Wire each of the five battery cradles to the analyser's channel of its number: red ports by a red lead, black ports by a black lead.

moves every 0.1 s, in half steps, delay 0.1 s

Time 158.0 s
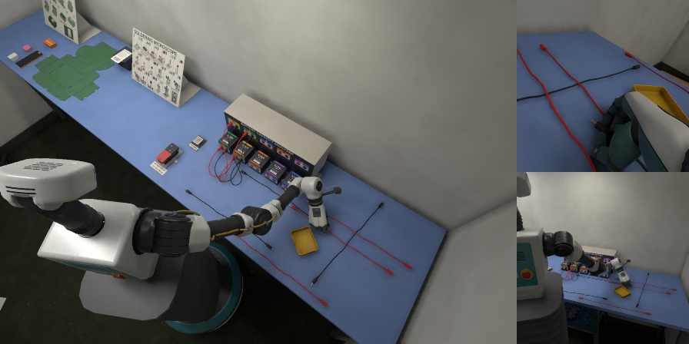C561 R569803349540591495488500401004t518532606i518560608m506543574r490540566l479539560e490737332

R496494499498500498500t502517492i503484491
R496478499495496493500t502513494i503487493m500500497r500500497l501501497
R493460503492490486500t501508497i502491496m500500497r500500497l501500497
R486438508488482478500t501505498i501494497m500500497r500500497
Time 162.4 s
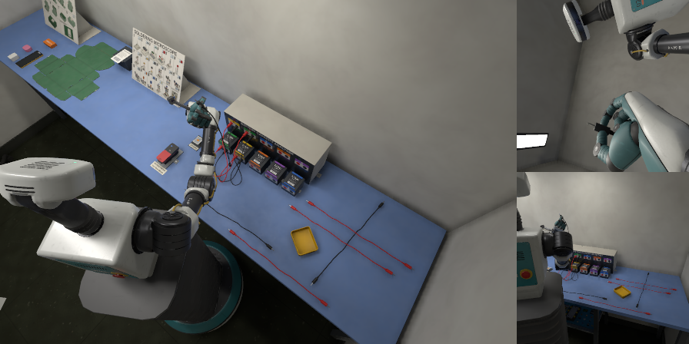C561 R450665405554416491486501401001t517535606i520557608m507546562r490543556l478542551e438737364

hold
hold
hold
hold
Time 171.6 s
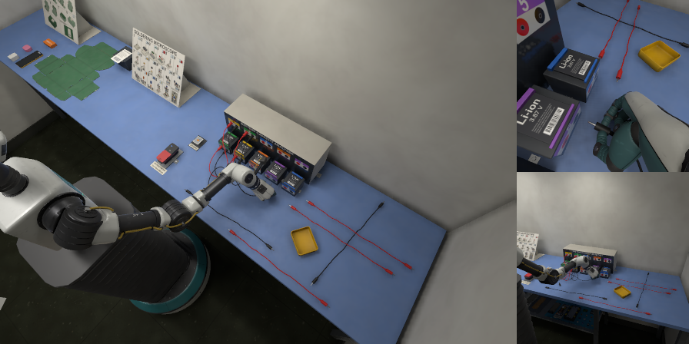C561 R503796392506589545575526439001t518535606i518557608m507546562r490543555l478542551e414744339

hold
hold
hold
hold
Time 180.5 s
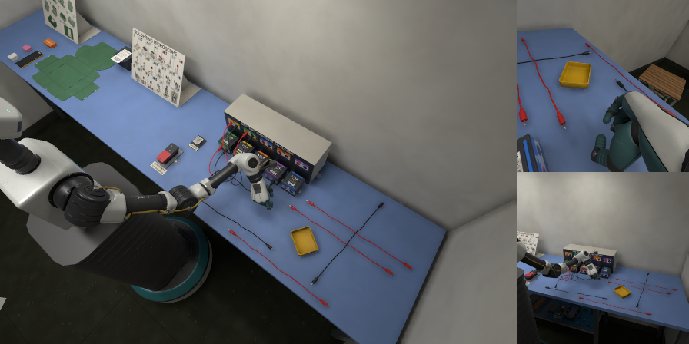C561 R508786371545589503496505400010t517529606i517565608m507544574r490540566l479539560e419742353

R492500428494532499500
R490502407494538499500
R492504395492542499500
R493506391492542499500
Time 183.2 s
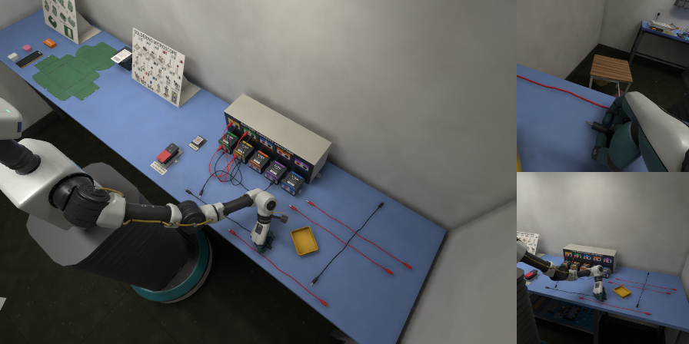C561 R503803324532591475437500422005t517532606i518562608m507544574r490540566l479539560e429739337

Ri501495500
Rt500498500i500499499
Rt501504497i501495496m500500499r500500499l500500499
Rt502511494i502490493m500500497r500500497l501500497
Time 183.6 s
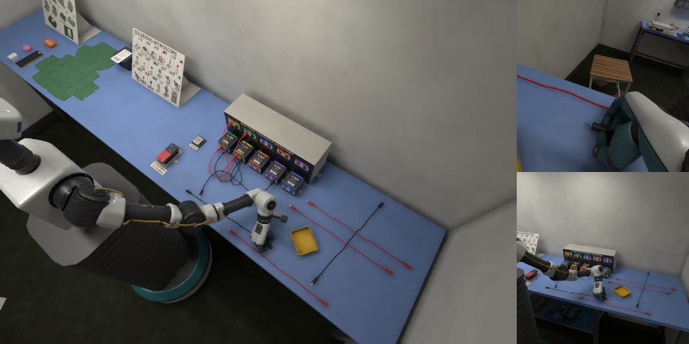C561 R503803324532591474437500422003t517533606i519558608m507544574r490540566l479539560e429739337

Rt502515492i503486492
Rm500500497r500500497l501501497
R498488500498498502500t502515493i503485493m500500497r500500497l501501497
R498472502493490503500i503485492m500500497
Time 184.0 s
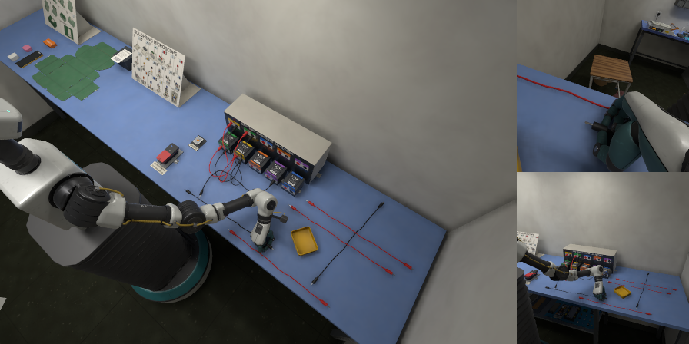C561 R503803324532591474437500422000t518535605i519557607m507544570r490540562l479539556e429739337

R504454511493482503500t502515492m500500497r500500497l500500498
R516440527496476501500m500500497r500500497l500500498
R530428548500466498500
R537424567503456496500m500500497r500501498l500501498
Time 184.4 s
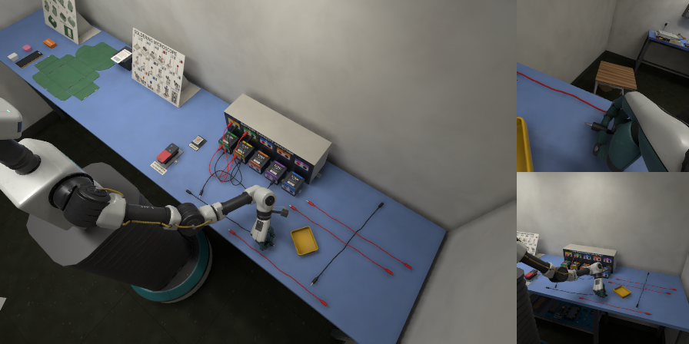C561 R506794328534591476449496414000t518535606i519556608m507544566r490540559l479540553e428741335

R538432576503446496500
R537444581505440497500
R533464579502436498500m500501498r499501499l500501499
R528482574502436500500
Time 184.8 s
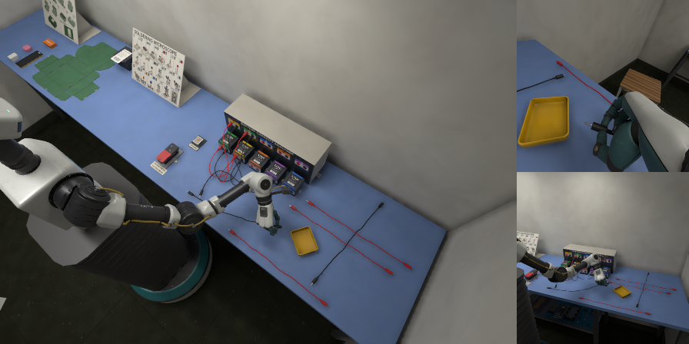C561 R514783342541591491480499402000t518535606i519556608m507544564r491541558l479541552e427742337

R524500573500436500500
R521514569500438502500r500501499
R517526566498436502500
R513538565497434504500
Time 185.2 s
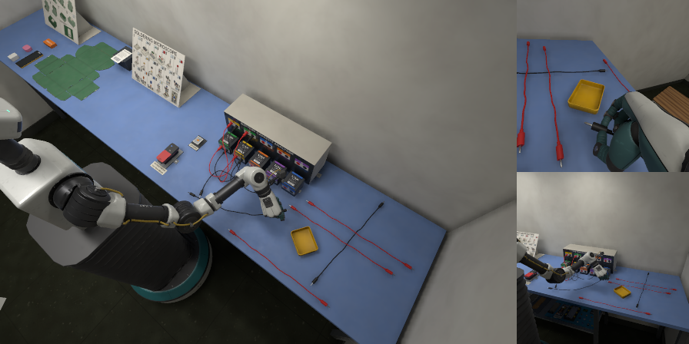C561 R519782358540591509524499403001t518535606i519556608m507545562r490541557l478542551e424744338

R510546561500438502500
R507550554500444502500
R509544544502452500500
R515530533502460500500
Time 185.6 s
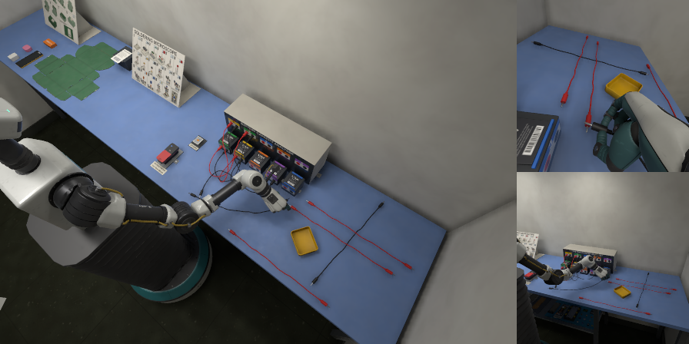C561 R522793373530592525566499425001t518535606i519556608m507545562r490542556l478542551e421746339

R513514520502474498500
R507502509502488498500
hold
hold
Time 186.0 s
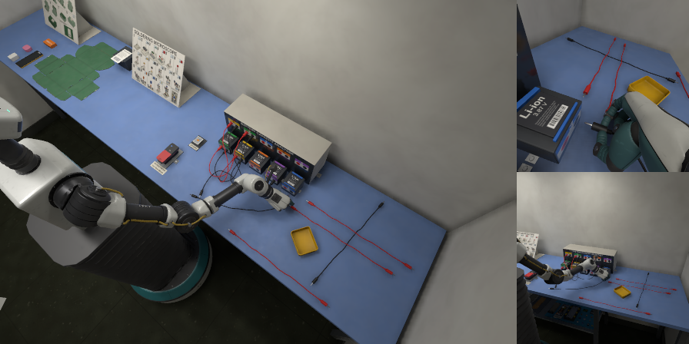C561 R524796377526592530577499436001t518535606i519556608m507545562r490542556l478542551e421746339

hold
R503498505498498502500
R506500511495498505500
R508498514
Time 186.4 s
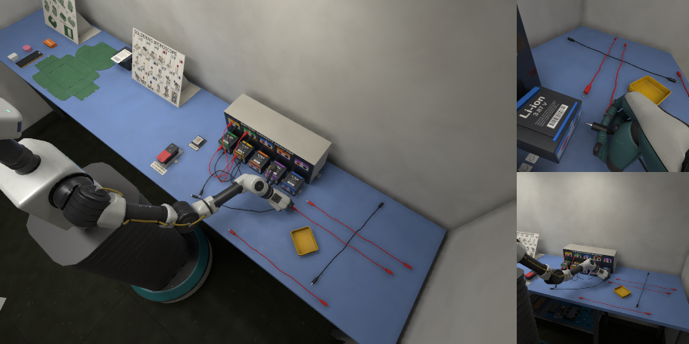C561 R525796377525592530578500437001t518535606i519556608m507545562r490542556l478542551e423744341

R504498511497500504500
R503496509
R503494509
hold
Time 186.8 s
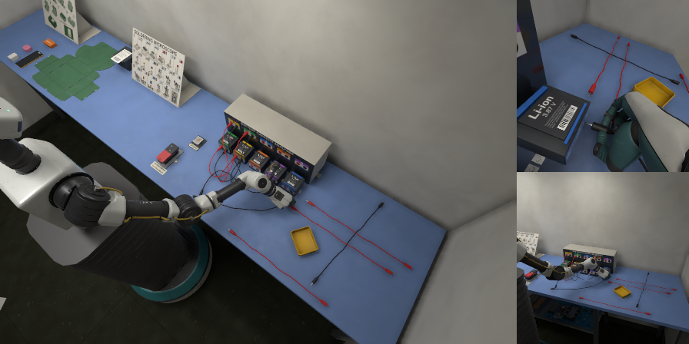C561 R526797380522593528578500437001t518535606i519556608m507545562r490542556l478542551e424742345

hold
hold
R498496500
hold
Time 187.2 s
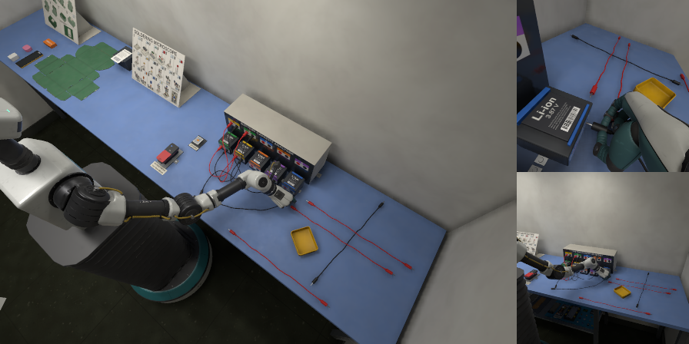C561 R527797380522593528578500437001t518535606i519556608m507545562r490542556l478542551e424742345

Rt502517490i503484489r500501500
R496494501503500496500t503521486i504480485
R495494503505500495500t503522486
R497494506505500495500t503523485i504478484
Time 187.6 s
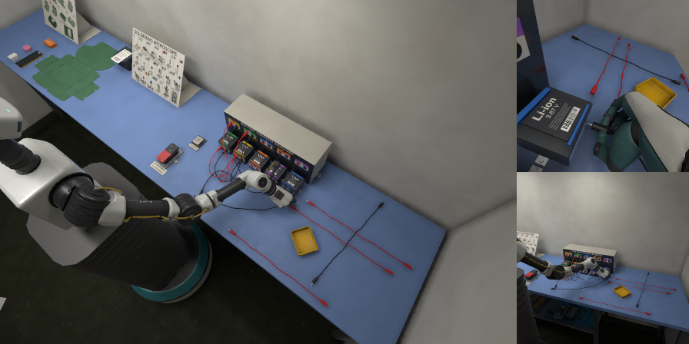C561 R527796380524592530578500437000t518535605i519556608m507545562r490543556l478542551e424742344

R499494508i505478484
R500494510
R502494513
R504494513
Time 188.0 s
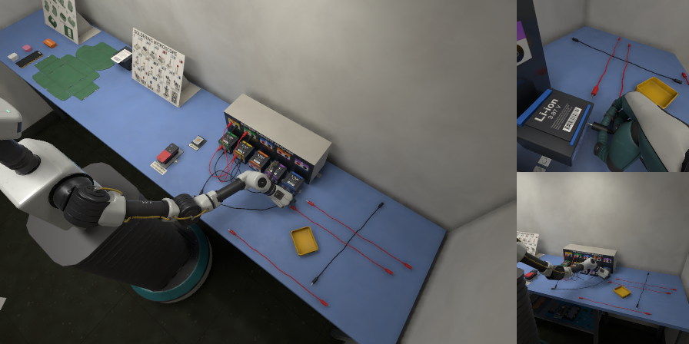C561 R527796381525592531577500437000t517536606i518557608m507545562r490543556l478542551e424742346

R504494513
R504492515
R505492519
R504492521
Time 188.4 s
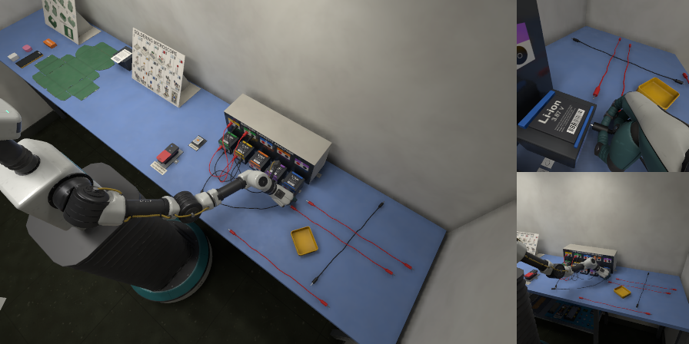C561 R528796382525592530577500437000t516536605i518557608m507545562r490543556l478542551e425740348

R506494521
R504494521
R506492523
R506492523
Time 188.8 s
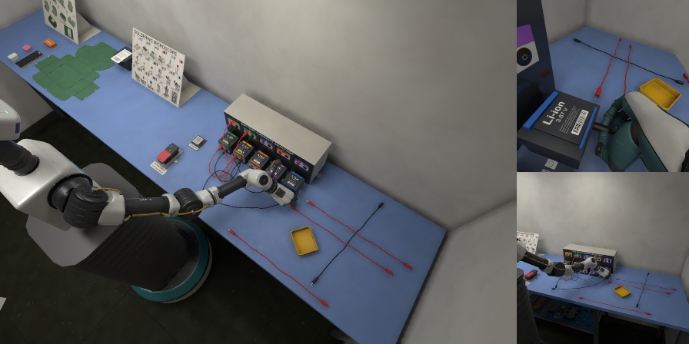C561 R528796383525592530577500436000t515536605i518557608m507545562r490543556l478542551e426739349

R506494521502498498500
R502494513507498495500
R498496502514498490500
R496496499512498490500
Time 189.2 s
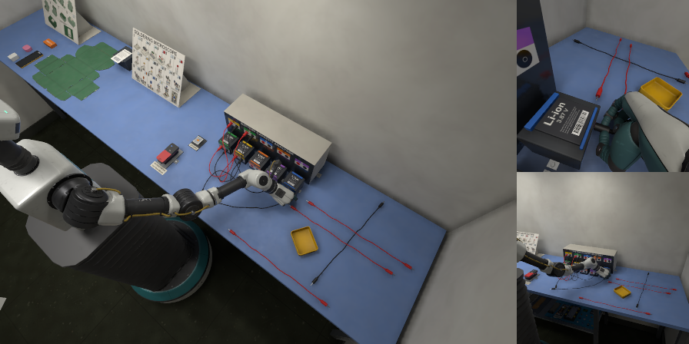C561 R529796383528590534577500436000t515536605i518557608m507545562r490543556l478542551e424741347

R496496501505498495500
hold
R497494504
hold
Rt503514493i503485491
Rt501503499i501497499
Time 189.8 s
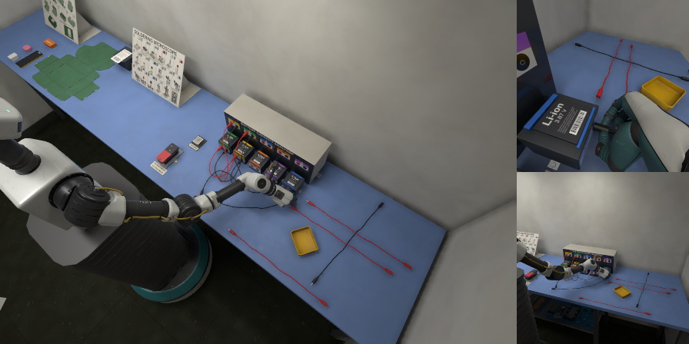C561 R529796383530588536578500437000t515536605i518557608m507545562r490543556l478542551e423743345

Rt500498500i500501500
Rt500496501i499503500
Rt500493500i499508499m500500502r500499501l500499501
Rt501492500i499508498m500499506r500498504l500499504
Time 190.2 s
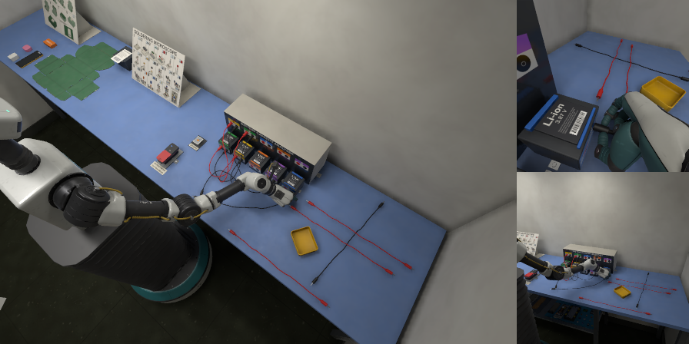C561 R529796384530588537578500437004t515533606i518560609m507545562r490543556l478542551e423742345

Rt502497500i499506499m500499508r500499503l500499503
Ri500501500m500499507r500499507l501499506
R495492495502498498500m499500506
R490482488505494497500
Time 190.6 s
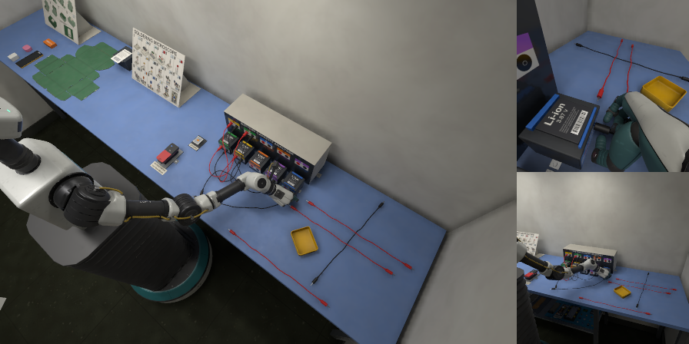C561 R529796384530588537578500438011t517529606i517566608m507543572r490541563l479540557e423743344

R481472480507488493500i500499500r500500502l500500502
R473466479510480492500m500500501r500500502
R458470483510472490500
R437472489512462488500
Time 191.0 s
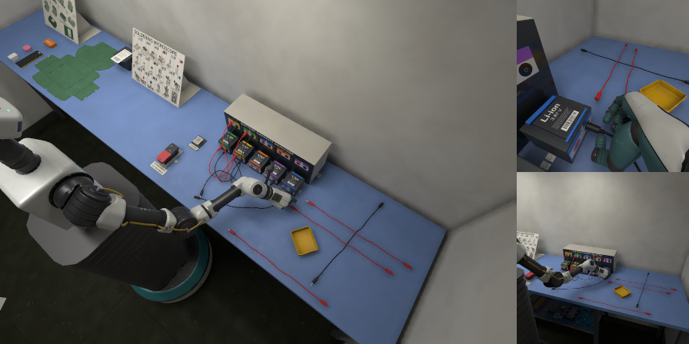C561 R524790380529584546585499448010t517529606i518565608m506543574r490540566l479540559e419749329

R412480495514452490500
R398486503514448492500
R392490503515446495500
R389492505517448497500
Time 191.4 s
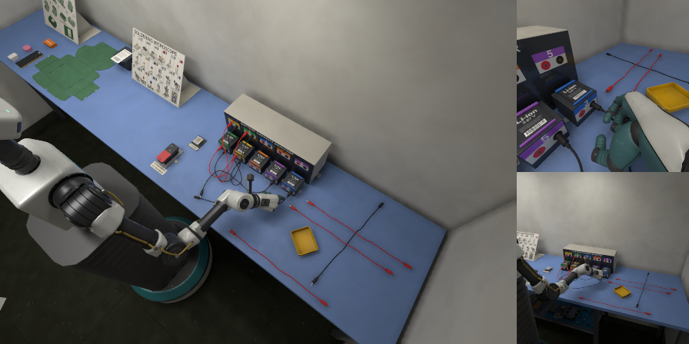C561 R507788380518578559597497475010t517529606i518565608m506543574r490541566l479540559e412752310

R398492503516452499500
R418494502514464500500
R443494500510474500500
R473496501506488501500
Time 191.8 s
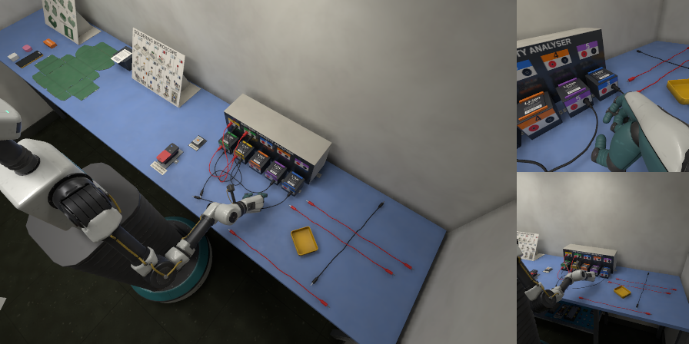C561 R487787381499572570600497504010t517529606i518565608m506543574r490541566l479540559e406749290

R491498503
hold
hold
hold
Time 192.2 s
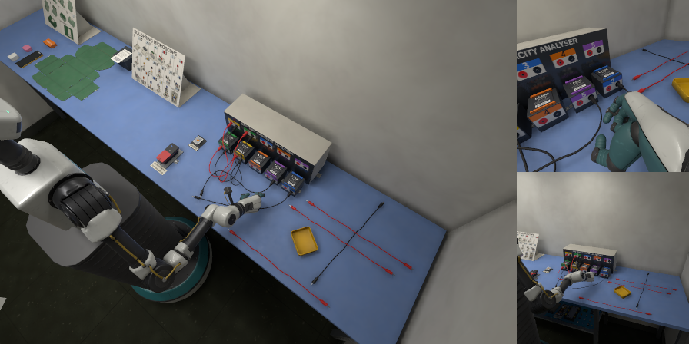C561 R485786381497570571600497507010t517529606i518565608m506543574r490541566l479540559e406747287

hold
hold
R502498502
hold
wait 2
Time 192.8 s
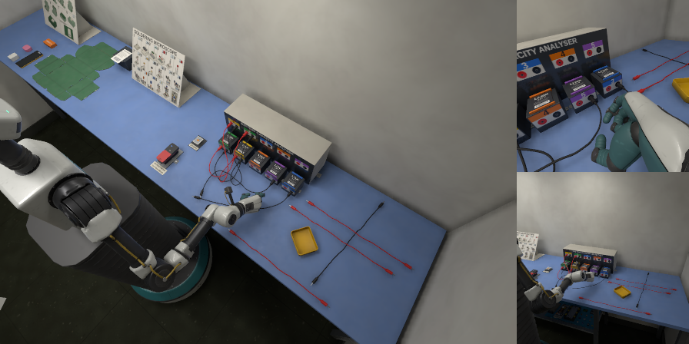C561 R486786381497570571600497507010t517529606i518565608m506543574r490541566l479540559e406747287

R498498502 B500499501
B499495502
B496489505
B494483509
B492476512
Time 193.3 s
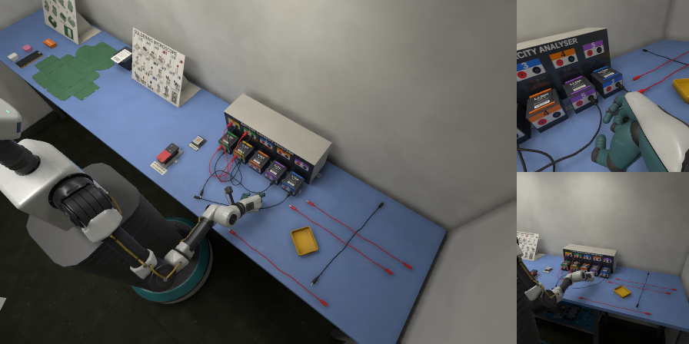C561 R486786381496570571600497508010t517529606i518565608m506543574r490541566l479540559e407747286

B490471514
B489466516
B488463518
B487460520
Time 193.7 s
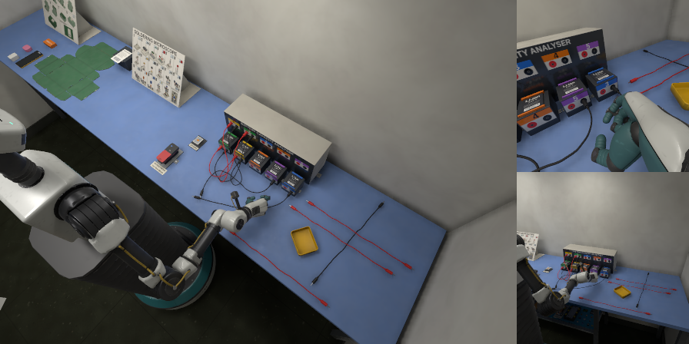C561 R492787376494570571599497512010t517529606i518565608m506543574r490541566l479540559e417747279

B487459520
B487459520
B487460520
B488463518
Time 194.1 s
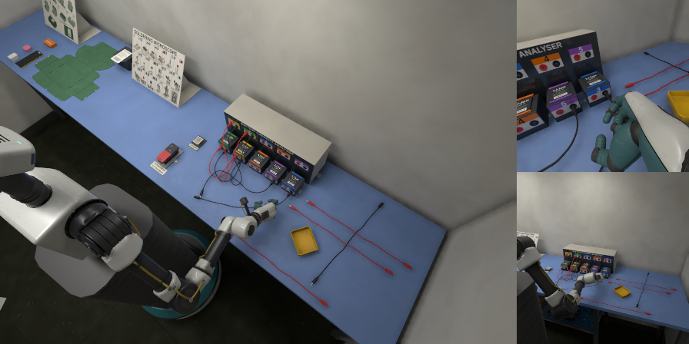C561 R502787370489570570598497518010t517529606i518565608m506543574r490541566l479540559e434747268

B489466517
B491471514
B492476512
B494482509
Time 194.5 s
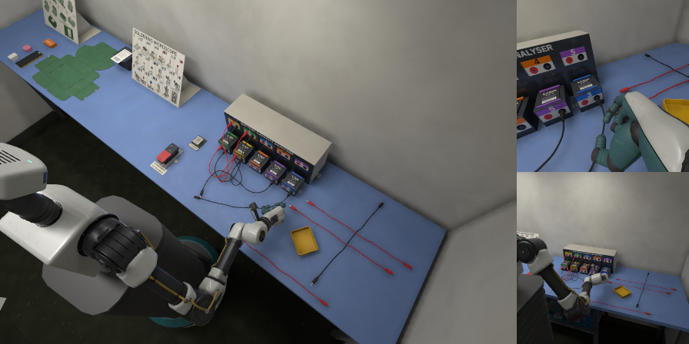C561 R509787366486570570597497523010t517529606i518565608m506543574r490541566l479540559e445748261

B496489506
B498495503
hold
hold
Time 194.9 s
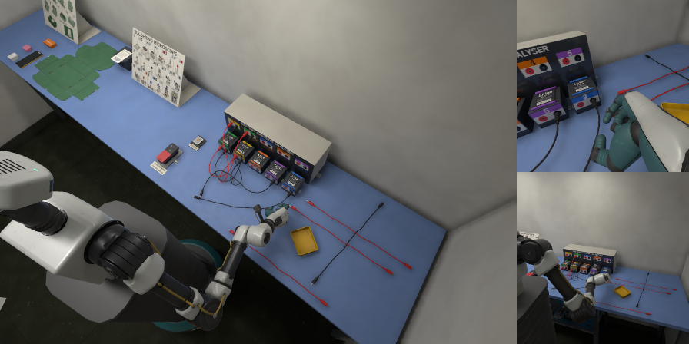C561 R511786365485570569597497525010t517529606i518565608m506543574r490541566l479540559e448748260

hold
hold
hold
hold
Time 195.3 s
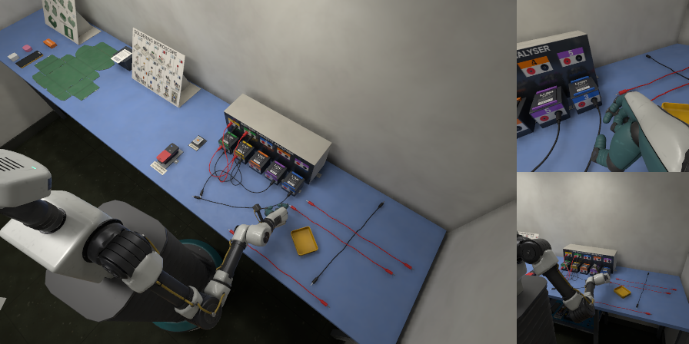C561 R511787366485570569597497525010t517529606i518565608m506543574r490541566l479540559e448747260

hold
hold
R476496488491490494500
R452494471484478487500
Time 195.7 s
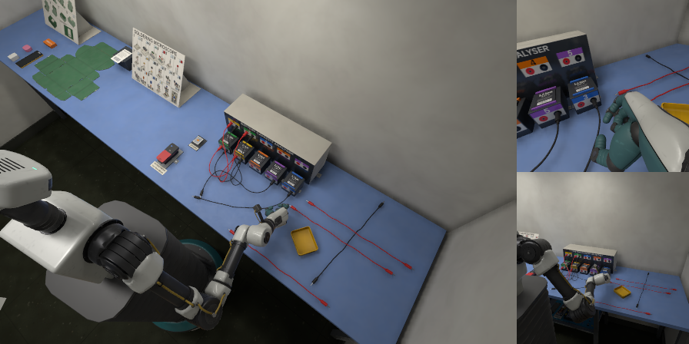C561 R511787365485570569597497525010t517529606i518565608m506543574r490541566l479540559e448747260

R422492456475464481500
R405490451471456479500
R393492449469452480500
R389498450470452485500
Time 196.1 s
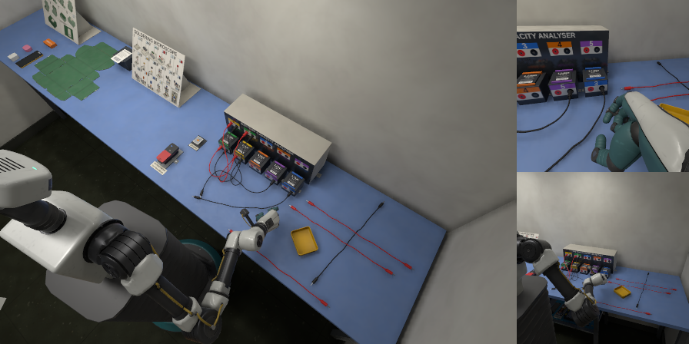C561 R495786355480584551587491549010t517529606i518565608m506543574r490541566l479540559e450736244

R387504452475454490500
R392512455480458497500
R406522457484466501500
R427530463489476504500
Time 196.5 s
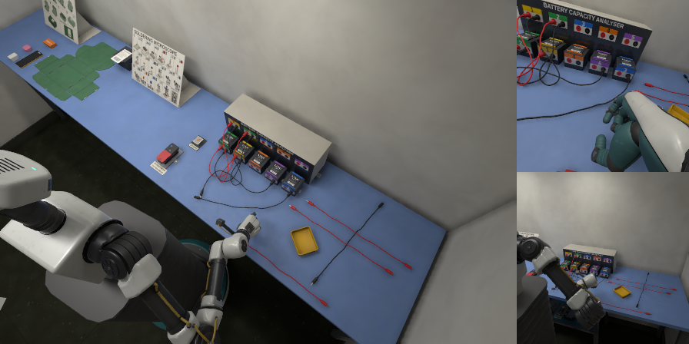C561 R475787345474592531569495572010t517529606i518565608m506543574r490541566l479540559e451728236

R457536478497488508500
R483536491
R498522500
hold
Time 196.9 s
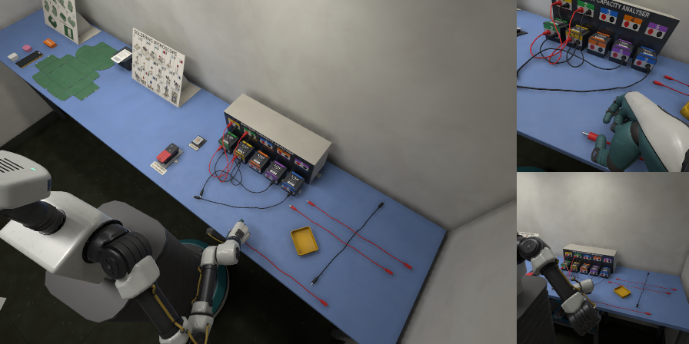C561 R465795339468592524561500579010t517529606i518565608m506543574r490541566l479540559e443731233

hold
hold
hold
R495516503502498502500
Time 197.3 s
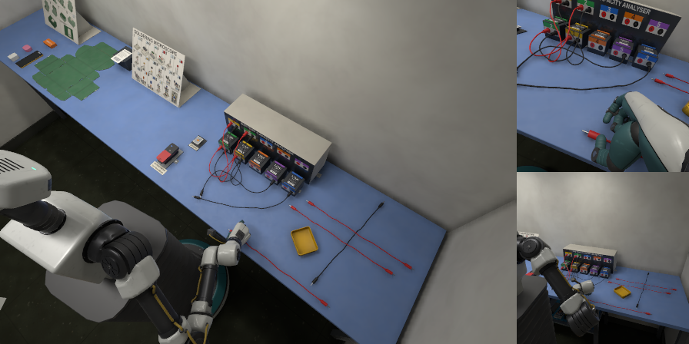C561 R465796339468592524561500579010t517529606i518565608m506543574r490541566l479540559e443731233

R493534503
R495538503
R497530504
R498516502
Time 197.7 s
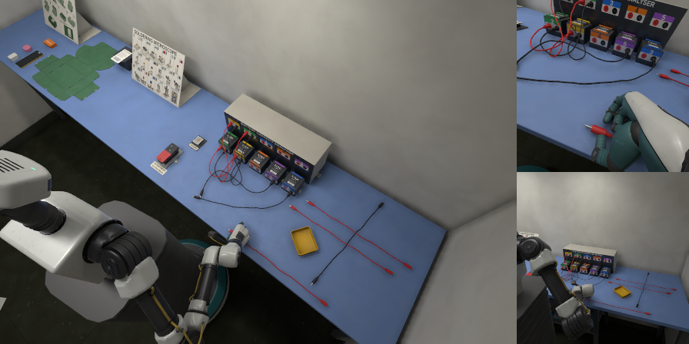C561 R464802339467591525560500580010t517529606i518565608m506543574r490541566l479540559e437737236

hold
hold
hold
Rt500504501i500495500
hold
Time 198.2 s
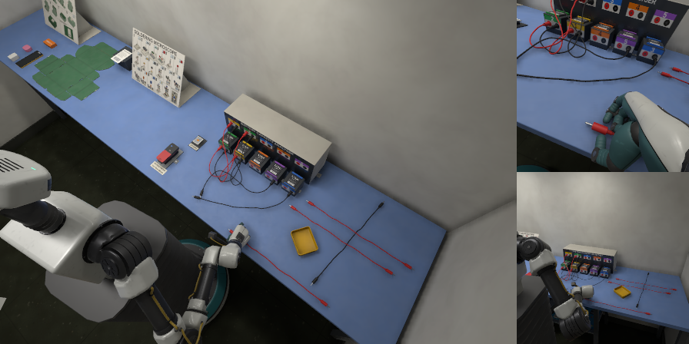C561 R464803339467591525560500580009t517529606i518565608m506543574r490541566l479540559e436738236

Ri501495500
R499500504t500503500i501495500
Ri501495500
Rt500498500i500495500
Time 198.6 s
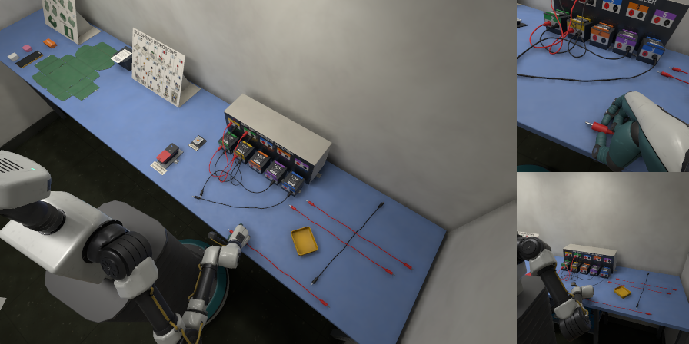C561 R464803339467591525560500580003t518533607i519558608m506543574r490541566l479540559e436738236

Rt500501498i500497498
Rt501508496i501492495m500500498r500500497l500500498
Rt502515492i503488491m500500497
Rm500500497r500500497l501500497
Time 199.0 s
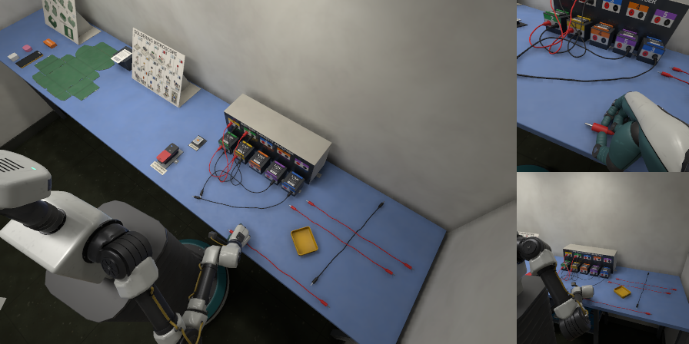C561 R464803339467591525560500580001t518534605i519556607m506543572r490541564l478540558e436738236

R500490502498504498500t501510496i502491496m500500497r500500497
R499474504495510493500t500506498i501493498m500500497r500500497l501501498
R504454515497518491500m500500497r500500497l500500498
R515436533504524489500i501493496m500500497r500500497l500500498
